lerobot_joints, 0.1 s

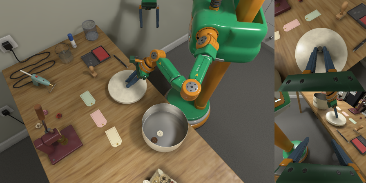R joints 56 45 -36 97 -65 89 -60, 347 -60 125, -14 80 -58, 97 24 10, 80. L joints 43 75 -44 131 46 -82 -112, 411 289 48, 59 18 -78, 28 -96 0, 20. Torso joints 638. Camera 256 797 838, 11 -51 -86, -99 -16 -3
{"right_j1.pos": 55.9, "right_j2.pos": 45.2, "right_j3.pos": -35.8, "right_j4.pos": 96.7, "right_j5.pos": -65.1, "right_j6.pos": 89.4, "right_j7.pos": -60.0, "right_grip.pos": 100, "left_j1.pos": 43.4, "left_j2.pos": 75.4, "left_j3.pos": -44.3, "left_j4.pos": 131.4, "left_j5.pos": 46.5, "left_j6.pos": -82.1, "left_j7.pos": -112.2, "left_grip.pos": 25, "t1.pos": 638.4}

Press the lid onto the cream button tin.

{"right_j1.pos": 55.9, "right_j2.pos": 45.3, "right_j3.pos": -35.7, "right_j4.pos": 96.9, "right_j5.pos": -65.1, "right_j6.pos": 89.3, "right_j7.pos": -59.9, "right_grip.pos": 100, "left_j1.pos": 49.9, "left_j2.pos": 77.0, "left_j3.pos": -39.8, "left_j4.pos": 133.3, "left_j5.pos": 54.7, "left_j6.pos": -90.1, "left_j7.pos": -113.0, "left_grip.pos": 0, "t1.pos": 638.5}
